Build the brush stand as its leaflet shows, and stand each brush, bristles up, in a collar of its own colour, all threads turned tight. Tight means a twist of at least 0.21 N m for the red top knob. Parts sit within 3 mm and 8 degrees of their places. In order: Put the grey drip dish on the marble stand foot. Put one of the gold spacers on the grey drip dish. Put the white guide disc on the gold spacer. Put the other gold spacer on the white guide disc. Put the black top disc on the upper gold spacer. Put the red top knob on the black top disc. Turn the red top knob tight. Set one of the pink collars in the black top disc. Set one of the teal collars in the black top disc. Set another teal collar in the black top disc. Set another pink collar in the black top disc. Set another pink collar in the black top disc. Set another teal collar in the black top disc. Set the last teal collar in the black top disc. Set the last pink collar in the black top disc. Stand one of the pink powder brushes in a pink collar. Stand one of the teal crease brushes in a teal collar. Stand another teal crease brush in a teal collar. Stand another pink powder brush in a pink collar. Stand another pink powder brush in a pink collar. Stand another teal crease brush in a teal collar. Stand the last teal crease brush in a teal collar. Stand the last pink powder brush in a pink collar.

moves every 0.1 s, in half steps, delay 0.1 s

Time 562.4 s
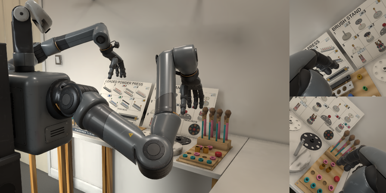C509 R541547478499600501546500589096t517487622i529606624m506607625r482607621e507561396 L464525564500600499454499411096t517513622i529394623m506393625r482393621e365498554

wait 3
Re497498497 Le500496502
hold
Re493496496 Le498492502
Re491494494 Le497490503
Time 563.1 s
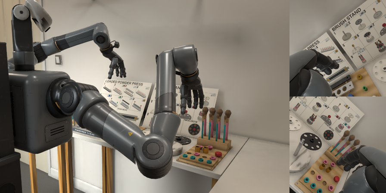C509 R541547478499600501546500589096t517487622i529606624m506607625r482607621e506560395 L464525564500600499454499411096t517513622i529394623m506393625r482393621e365497554

R500502500e489492494 L500502500e497488503
Re489492494 Le497488503
Re489490494 Le497486503
Re487488493 Le497486503
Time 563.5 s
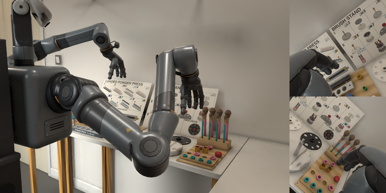C509 R541547478499600501546500589096t517487622i529606624m506607625r482607621e504559394 L464526564500600499454499411096t517513622i529394623m506393625r482393621e365494555

Re486486491 Le497484505
R500500498e484484490 Le497482505
Re482484490 Le497480505
Re482480490 Le497478505
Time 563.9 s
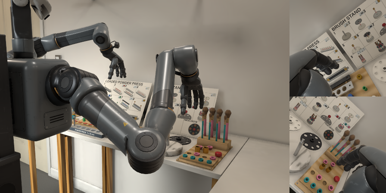C509 R541547478499600501546500589096t517487622i529606624m506607625r482607621e501556393 L464526564500600499454499411096t517513622i529394623m506393625r482393621e364491556

Re482478490 Le497478505
Re480478490 Le497476505
R498502498e478476489 Le497474505
Re480474490 Le497476505
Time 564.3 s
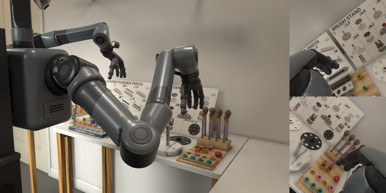C509 R541547478499600501546500589096t517487622i529606624m506607625r482607621e497551391 L464526564500600499454499411096t517513622i529394623m506393625r482393621e364486557

Re481474492 Le499478504
Re481474492 Le499478504
Re481472492 Le499476504
R500500498e481472492 Le499476504
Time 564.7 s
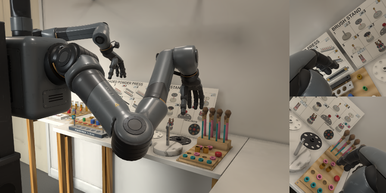C509 R541547478499600501546500589096t517487622i529606623m506607625r482607621e493545389 L464526564500600499454499411096t517513622i529394623m506393625r482393621e363481558

Re483472494 Le499478504
Re483472494 Le501478504
Re483472494 Le501478504
Re483470494 Le502476502
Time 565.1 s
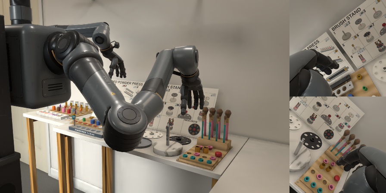C509 R541547478499600501546500589096t517487622i529606623m506607625r482607621e489539387 L464526564500600499454499411096t517513622i529394623m506393625r482393621e363475559

Re483470494 Le502476502
R500500498e484470497 Le502478502
Re484470497 Le502478502
Re484468497 Le502478502
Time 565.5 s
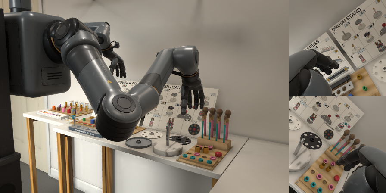C509 R541547478499600501546500589096t517487622i529606623m506607625r482607621e485532386 L464526564500600499454499411096t517513622i529394623m506393625r482393621e364470559

Re484466497 Le503476503
Re484466497 L500500500e503474503
Re486468499 Le503476503
R500500498e486468499 Le504478501
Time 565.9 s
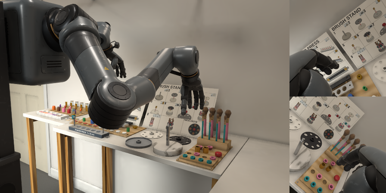C509 R541547478499600501546499589096t517487622i529606623m506607625r482607621e482525385 L464526564500600499454499411096t517513622i529394623m506393625r482393621e364465560

Re486468499 Le504478501
Re488468499 Le504478501
Re490468500 Le504478501
Re489470502 L500498500e504478501
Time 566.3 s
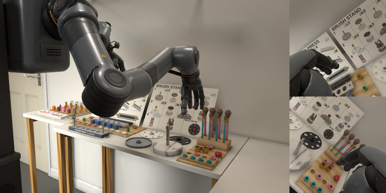C509 R541547478499600501546499589096t517487622i529606623m506607625r482607621e479518385 L464526564500600499454499411096t517513622i529394623m506393625r482393621e365460560

R500498498e489470502 Le504480501
Re489470502 Le504480501
Re491470502 Le504480501
Re491476502 Le504484499
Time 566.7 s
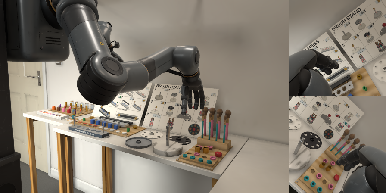C509 R541547478499600501546499589096t517487622i529606623m506607625r482607621e476511385 L464526564500600499454499411096t517513622i529394623m506393625r482393621e366456560

R498500500498500500500e493480503 Le504486499
R500498500e495484503 Le502488500
Re496486501 Le502490500
Re496488501 Le502492500
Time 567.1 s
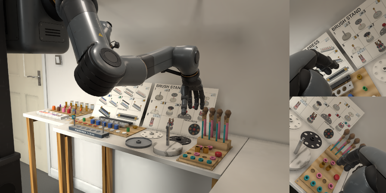C509 R541547478499600500546500589096t517487622i529606623m506607625r482607621e475507386 L464526564500600499454499411096t517513622i529394623m506393625r482393621e367452560

hold
Re498492500 Le500494500
hold
hold
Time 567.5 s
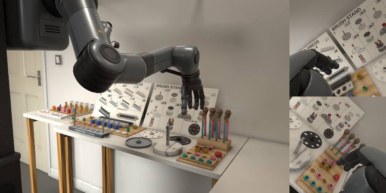C509 R541547478499600501545500589096t517487622i529606623m506607625r482607621e475505386 L464526564500600499454499411096t517513622i529394623m506393625r482393621e367451560

L500498500
hold
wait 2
L500500500
L497504495496498499500
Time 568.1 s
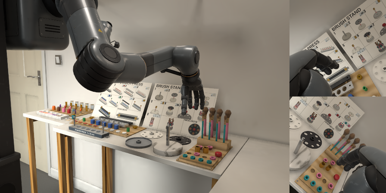C509 R541547478499600500545500589096t517487622i529606623m506607625r482607621e475504386 L464525564500600499454499411096t517513622i529394623m506393625r482393621e368451560

L495514487488496497500
L491526474481492494500
L488536463473488490500
L486544450466482489500e480530500
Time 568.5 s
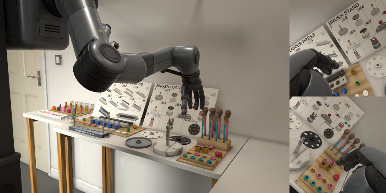C509 R541547478499600500545500589096t517487622i529606623m506607625r482607621e475504386 L463530559503599489458491410096t517513622i529394623m506393625r482393621e366453560

L483548437456476486500e474534498
L481550426448470485500e468546495
L481548416440464483500e461554492
L485540409434456482500e455558488
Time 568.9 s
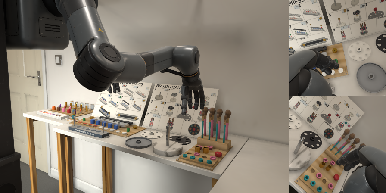C509 R541547478499600500545500589096t517487622i529606623m506607625r482607621e474504386 L460540544518589457474463411096t517513622i529394623m506393625r482393621e360461560

L492526404426446482500e452562484
L501506402416436480500e450564477
L511484410408426480500e445566470
L522462427400416481500e442566463
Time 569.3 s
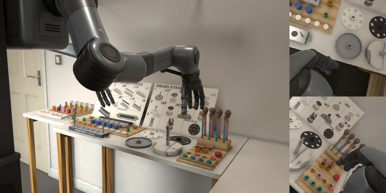C509 R541547478499600500545500589096t517487622i529606623m506607625r482607621e475504386 L460542522555549432501418442096t517513622i529394623m506393625r482393621e350475556

L529444453395412484500e445562460
L529434482388408486500e446560456
L522430511386408488500e447556452
L513432535380408489500e446552446
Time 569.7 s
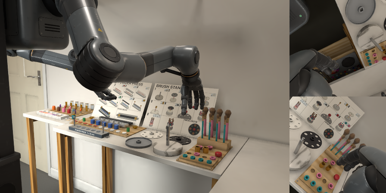C509 R541547478499600500545500589096t517487622i529606623m506607625r482607621e474504386 L466530514592501460507401513096t517513622i529394623m506393625r482393621e339488548

L498444557376412488500
L483460572373414489500
L466478581370414488500
L449496583370416484500
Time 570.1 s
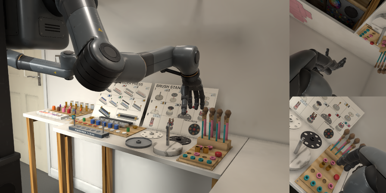C509 R541547478499600500545500589096t517487622i529606623m506607625r482607621e474504386 L466517531590498543459463583096t517513622i529394623m506393625r482393621e327498537

L435514582373418483500e451534422
L424528576378420480500e454522429
L416540568382420477500e456518429
L408552556389422474500e458514428
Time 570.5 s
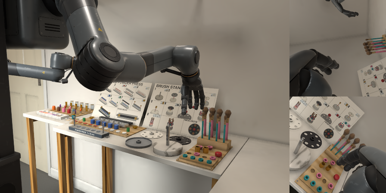C509 R541547478499600500545500589096t517487622i529606623m506607625r482607621e474504386 L450524550555549567417538540096t517513622i529394623m506393625r482393621e316503522

L405556541397422474500e462508430
L402558528405422476500e465504433
L404560518415424478500e468500438
L406558508427428480500e473496443
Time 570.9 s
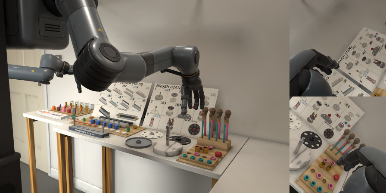C509 R541547478499600500545500589096t517487622i529606623m506607625r482607621e474504386 L428538557535585539428551453096t517513622i529394623m506393625r482393621e307505508

L410554499434430482500e474494447
L418548493444436484500e479492455
L427542488453442488500e482492461
L435536486459448491500e485492466
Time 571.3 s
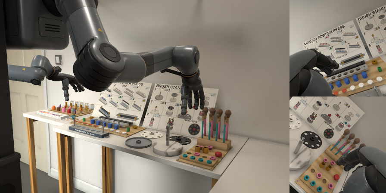C509 R541547478499600500545500589096t517487622i529606623m506607625r482607621e474504386 L410549556534593514465526410096t517513622i529394623m506393625r482393621e301503496

L444530486467456493500e488492471
L456522486475466495500e491492478
L468516489482474498500e493494484
L477512493488482499500e496496489
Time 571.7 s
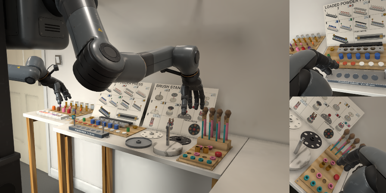C509 R541547478499600500545500589096t517487622i529606623m506607625r482607621e475504386 L397556552537593499502499400096t517513622i529394623m506393625r482393621e298501489

L488506497494490499500e497498493
L496502499
hold
hold
R488500510500496502500
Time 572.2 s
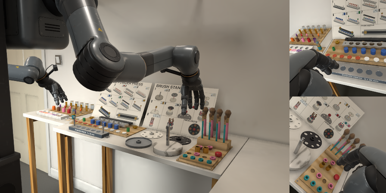C509 R541547478499600500545500589096t517487622i529606623m506607625r482607621e474504386 L394557551538593498508495400096t517513622i529394623m506393625r482393621e297500488

R471502520501490504500
R452506535500484508500
R437508548497478512500
R429510556499474512500
